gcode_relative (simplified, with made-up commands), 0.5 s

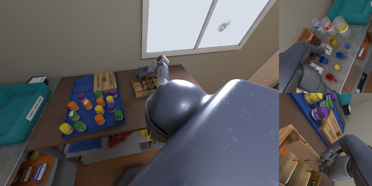R 434 -617 125, 37 -26 -89, 67 74 6, 0, tips 15 41 124, 23 53 125, 7 54 125, -10 43 56, -22 41 51. L 429 355 347, 0 0 -100, -99 -15 0, 96, tips 15 12 123, 21 -106 124, 4 -106 125, -13 -107 122, -28 -104 102. Base. Head -56 47. Camera 77 -66 662, 38 -56 -73, -83 -56 0

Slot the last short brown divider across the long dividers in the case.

T1 G91 G1 X-1.3 Y0.3 Z-13.6 A0.1 B-1.9 C-1.1 S0.1
